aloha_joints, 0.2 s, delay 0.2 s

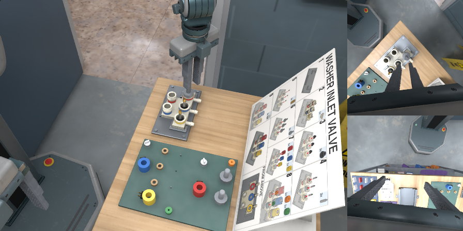R joints 101 56 -81 124 -74 101 -110, 475 -277 239, 0 0 -100, 0 100 0, 128. L joints 87 51 -85 106 -91 93 -155, 587 293 111, 0 0 -100, 50 87 0, 24. Torso joints 711. Camera 777 -346 776, -23 59 -78, 93 36 0
[1.522, 0.886, -1.489, 1.853, -1.588, 1.619, -2.698, 0.19, 1.768, 0.975, -1.415, 2.167, -1.298, 1.769, -1.912, 1.00, 0.711]

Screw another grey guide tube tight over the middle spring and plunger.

[1.523, 0.676, -1.476, 1.656, -1.609, 1.634, -1.851, 0.19, 1.768, 0.975, -1.414, 2.169, -1.297, 1.769, -1.912, 1.00, 0.711]
